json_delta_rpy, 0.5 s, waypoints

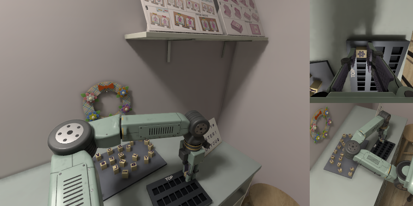R 482 -362 42, 0 0 -100, -99 12 0, 23. Base. Camera 235 -48 532, 78 -48 -41, -52 -85 0

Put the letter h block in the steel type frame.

{"arm": {"grip": 0.32}, "base": {"forward": 0.3, "left": 0.1, "turn_left": 0.0}}
